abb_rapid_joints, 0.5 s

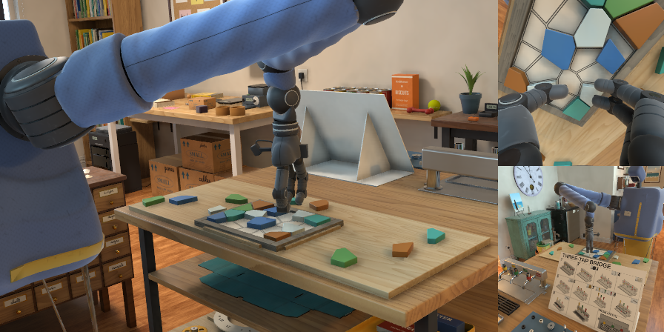R joints 113 41 -116 126 -72 7 137, 617 -191 899, 1 0 -100, 82 57 1, 39, tips 0 -32 159, 15 30 160, -15 30 160. Torso joints 617. Camera -273 -1322 1341, 55 80 -23, 81 -58 -6
MoveAbsJ [113.4,41.3,-115.7,126.1,-71.8,7.4,137.1], vmax, fine, tool0;
g_MoveTo 38.9;
Set_thumb [0.0,-31.7,159.0];
Set_index [15.2,29.8,159.9];
Set_middle [-15.2,29.7,159.9];
Set_torso [617.1];

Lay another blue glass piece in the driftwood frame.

MoveAbsJ [112.8,33.8,-115.7,123.2,-68.5,8.9,96.2], vmax, fine, tool0;
g_MoveTo 38.7;
Set_thumb [0.0,-31.7,159.1];
Set_index [15.2,30.0,159.8];
Set_middle [-15.2,29.9,159.8];
Set_torso [615.4];
